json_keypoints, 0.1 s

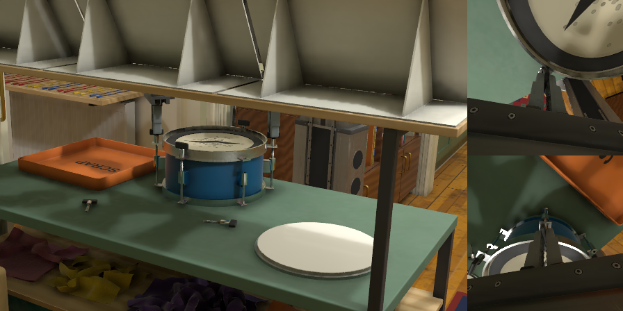R 566 -103 979, 0 0 -100, -56 -83 0, 6. L 377 127 979, 0 0 -100, -55 -84 0, 6. Base. Camera 1731 1103 1386, -75 -61 -27, -64 77 3
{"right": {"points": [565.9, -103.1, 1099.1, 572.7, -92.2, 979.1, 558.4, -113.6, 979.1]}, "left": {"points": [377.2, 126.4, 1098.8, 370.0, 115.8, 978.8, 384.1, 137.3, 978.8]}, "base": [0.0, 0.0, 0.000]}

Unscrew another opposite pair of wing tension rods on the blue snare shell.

{"right": {"points": [566.4, -102.9, 1098.8, 584.3, -75.5, 978.8, 547.6, -130.0, 978.9]}, "left": {"points": [377.4, 126.5, 1098.6, 359.2, 99.1, 978.6, 395.2, 154.1, 978.6]}}
